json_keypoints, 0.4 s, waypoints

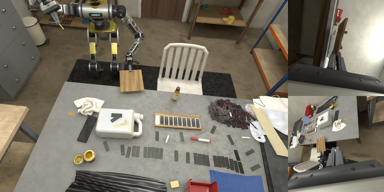R 462 -193 1134, 61 37 -70, 11 -91 -39, 1. L 550 308 737, 100 8 5, -5 -1 100, 5. Base. Camera 1622 340 1848, -59 6 -81, 3 100 4
{"right": {"points": [388.5, -238.1, 1217.6, 460.6, -183.5, 1138.1, 463.1, -203.1, 1129.8]}, "left": {"points": [430.7, 297.8, 730.7, 549.4, 307.9, 749.6, 550.7, 308.0, 724.2]}, "base": [0.0, 0.0, 0.000]}

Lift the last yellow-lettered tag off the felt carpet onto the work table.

{"right": {"points": [388.7, -238.2, 1217.7, 460.9, -184.1, 1138.0, 463.2, -202.5, 1130.1]}, "left": {"points": [523.5, 304.7, 723.8, 642.7, 315.0, 738.0, 643.4, 315.0, 717.8]}}
